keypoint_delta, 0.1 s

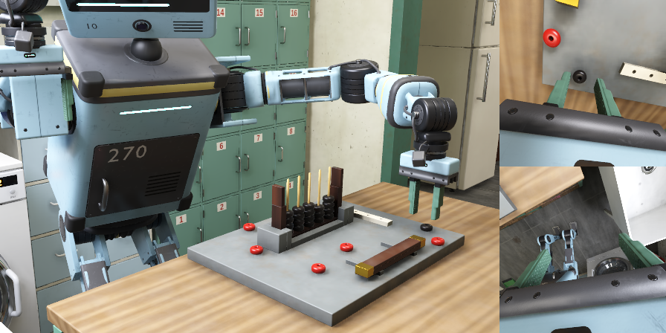R -375 176 962, 0 100 0, -84 0 -55, 110. L 376 406 1134, 0 100 0, -70 0 71, 40. Base. Camera 476, 0 26 96, 100 -1 0

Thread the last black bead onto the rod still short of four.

R500500500 L508516501502500500502500500 B500500500
